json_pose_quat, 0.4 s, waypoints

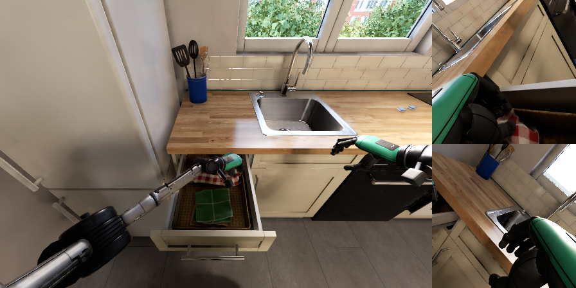R 467 -407 264, 34 16 -93, 84 39 38, 42, tips 15 18 124, 21 75 126, 4 75 125, -13 75 122, -28 78 109. L 569 -97 72, 20 -27 -94, -58 74 -34, 13, tips 15 -33 124, 21 -61 125, 4 -61 126, -13 -61 121, -28 -63 109. Base. Head 0 39. Camera 103 0 648, 75 0 -66, 0 -100 0
{"right": {"position": [0.467, -0.407, 0.264], "rotation": [0.102, 0.527, 0.827, 0.164], "gripper": 0.042, "thumb": [0.015, 0.018, 0.124], "index": [0.021, 0.075, 0.126], "middle": [0.004, 0.075, 0.125], "ring": [-0.013, 0.075, 0.122], "little": [-0.028, 0.078, 0.109]}, "left": {"position": [0.569, -0.097, 0.072], "rotation": [0.053, -0.323, 0.931, -0.162], "gripper": 0.013, "thumb": [0.015, -0.033, 0.124], "index": [0.021, -0.061, 0.125], "middle": [0.004, -0.061, 0.126], "ring": [-0.013, -0.061, 0.121], "little": [-0.028, -0.063, 0.109]}, "base": [0.000, 0.000, 0.000], "head": [0.001, 0.680]}

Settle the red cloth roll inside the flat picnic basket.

{"right": {"position": [0.467, -0.407, 0.263], "gripper": 0.041, "middle": [0.004, 0.076, 0.125]}, "left": {"position": [0.569, -0.095, 0.062], "index": [0.021, -0.061, 0.124], "little": [-0.027, -0.064, 0.109]}, "head": [0.003, 0.681]}
